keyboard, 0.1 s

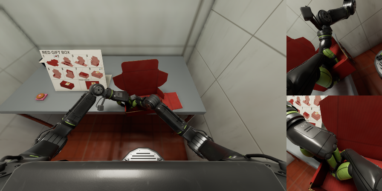R -91 583 334, -56 81 -19, -18 11 98, 5, tips 15 37 125, 23 57 126, 6 57 125, -10 41 66, -21 39 60. L -109 563 333, 16 99 5, -98 17 -12, 12, tips 14 -28 125, 23 -58 124, 6 -53 122, -10 -44 55, -22 -42 51. Base. Head 0 54. Camera 1407, 0 80 59, 100 0 0

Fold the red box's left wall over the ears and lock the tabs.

R> w1 x1 index 0 -1 -1 middle 1 0 0 L> w1 x12
